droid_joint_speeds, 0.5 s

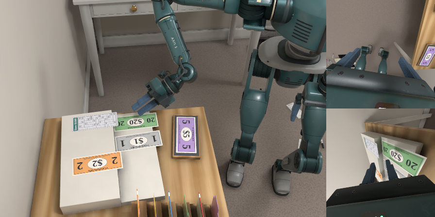R joints 87 96 -124 125 4 -77 27, 353 -556 870, 48 -72 -50, -28 41 -87, 30. L joints 98 12 -84 93 98 -97 82, 416 -17 1018, 0 0 -100, 0 -100 0, 110. Torso joints 365. Base. Camera 1140 -305 1809, -65 -13 -75, -20 98 0

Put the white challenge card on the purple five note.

[0.04, -0.23, 0.07, -0.28, 0.34, -0.20, 0.12, 0.73, 0.00, 0.00, 0.00, 0.00, 0.00, 0.00, 0.00, 0.00, 0.000, 0.000, 0.000, 0.000]
